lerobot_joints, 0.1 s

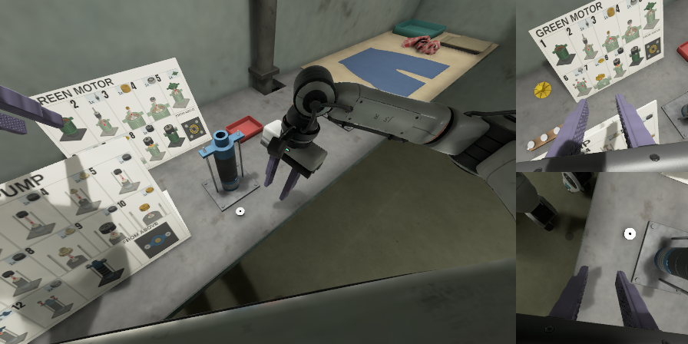R joints 72 38 -72 113 -96 93 -54, 397 -101 118, -3 16 -99, 81 59 7, 43. L joints 97 70 -64 127 -100 100 62, 455 314 333, 56 9 -82, 15 -99 0, 43. Torso joints 387. Base. Camera 144 -12 528, 60 -10 -79, -16 -99 0
{"right_j1.pos": 71.9, "right_j2.pos": 38.0, "right_j3.pos": -72.1, "right_j4.pos": 113.2, "right_j5.pos": -96.1, "right_j6.pos": 93.2, "right_j7.pos": -53.8, "right_grip.pos": 34, "left_j1.pos": 97.1, "left_j2.pos": 69.8, "left_j3.pos": -63.5, "left_j4.pos": 127.5, "left_j5.pos": -99.9, "left_j6.pos": 100.0, "left_j7.pos": 61.6, "left_grip.pos": 34, "t1.pos": 386.7, "forward.pos": 0.0, "left.pos": 0.0, "turn_left.pos": 0.0}

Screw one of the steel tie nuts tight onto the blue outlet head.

{"right_j1.pos": 72.2, "right_j2.pos": 33.4, "right_j3.pos": -74.3, "right_j4.pos": 110.9, "right_j5.pos": -97.6, "right_j6.pos": 93.6, "right_j7.pos": -60.5, "right_grip.pos": 34, "left_j1.pos": 97.1, "left_j2.pos": 69.8, "left_j3.pos": -63.5, "left_j4.pos": 127.5, "left_j5.pos": -99.8, "left_j6.pos": 100.0, "left_j7.pos": 61.6, "left_grip.pos": 34, "t1.pos": 386.8, "forward.pos": 0.0, "left.pos": 0.0, "turn_left.pos": 0.0}
